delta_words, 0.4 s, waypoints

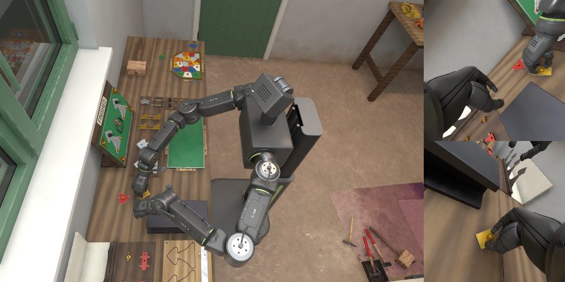R -178 1232 545, 0 100 1, -36 1 -93, 10, tips 12 23 105, 13 55 105, 5 36 62, -8 34 55, -18 33 50. L -148 1110 410, 0 100 0, 99 0 -14, 10, tips 13 -24 105, 13 -56 105, 5 -36 62, -8 -34 56, -18 -33 50. Base. Camera 1251, 9 81 57, 99 -11 0

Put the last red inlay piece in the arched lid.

R up 1 tipaway 0 close 6t500505500i500494500m500500500r500499499l499501498 L right 0 tipaway 0 open 1t500501500i500499500m500500500r500500500l500500500 B500500500
